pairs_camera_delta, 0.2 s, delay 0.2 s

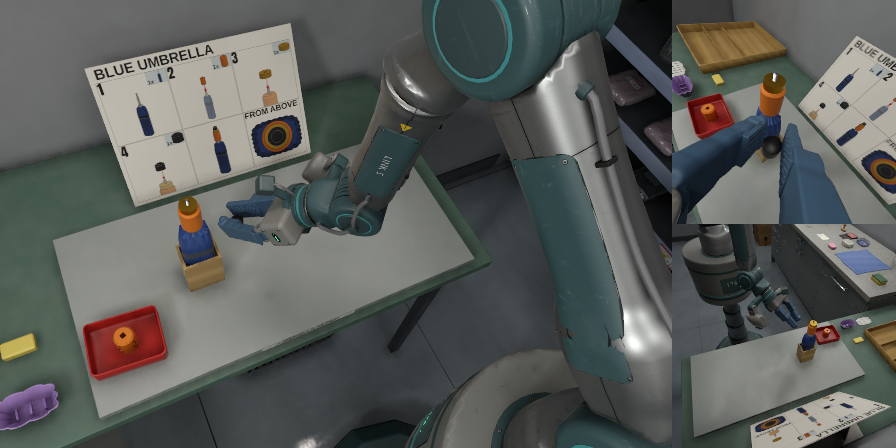R -165 -19 873, -80 5 59, 36 -75 55, 20. Base. Camera 1015, 12 -51 -85

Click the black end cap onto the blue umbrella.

position x=-18 y=-27 z=-54 rotation rx=+2.4 ry=-1.3 rz=-1.0 grip=-20 | base forward=+0 left=+0 turn_left=+0.0
